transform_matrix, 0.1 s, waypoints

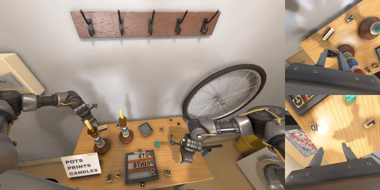R 395 -188 123, 0 0 -100, 100 4 0, 60. L 478 464 169, 10 -5 -99, -45 -89 0, 33. Base. Camera 133 17 828, 75 15 -65, 19 -98 0
right matrix: -0.035 0.999 -0.003 0.395 0.999 0.035 -0.003 -0.188 -0.003 -0.003 -1.000 0.123; gripper: 0.060
left matrix: 0.887 -0.450 0.099 0.478 -0.448 -0.893 -0.050 0.464 0.111 0.000 -0.994 0.169; gripper: 0.033
base: 0.000 0.000 0.000

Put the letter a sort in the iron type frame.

right matrix: -0.041 0.999 -0.003 0.395 0.999 0.041 -0.009 -0.187 -0.009 -0.003 -1.000 0.122
left matrix: 0.975 -0.197 0.104 0.486 -0.195 -0.980 -0.023 0.425 0.107 0.002 -0.994 0.209; gripper: 0.000
